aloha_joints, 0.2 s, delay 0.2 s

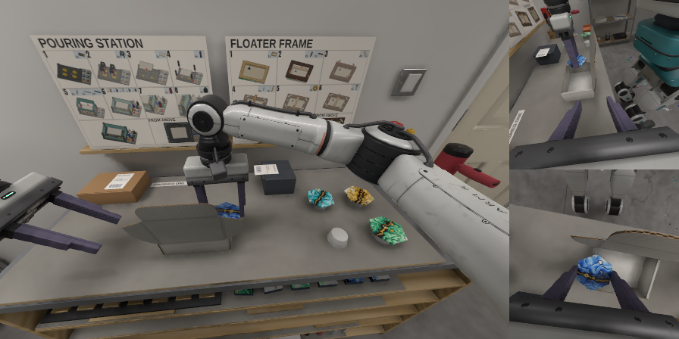R joints 92 10 -81 82 91 -100 -103, 468 0 935, -1 0 -100, 8 100 0, 79. L joints 105 70 -108 89 145 -79 -86, 437 257 968, -9 -76 -64, -99 12 0, 60. Torso joints 305. Base. Head -12 35. Camera 156 -18 1290, 80 -16 -58, -20 -98 0
[1.833, 1.225, -1.893, 1.556, 2.531, -1.379, -1.502, 0.47, 1.608, 0.170, -1.414, 1.423, 1.587, -1.743, -1.802, 0.61, 0.305, 0.000, 0.000, 0.000, -0.201, 0.619]

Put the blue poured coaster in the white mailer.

[1.832, 1.225, -1.893, 1.556, 2.532, -1.379, -1.503, 0.47, 1.616, -0.050, -1.416, 1.184, 1.556, -1.731, -1.788, 0.50, 0.305, 0.000, 0.000, 0.000, -0.200, 0.619]
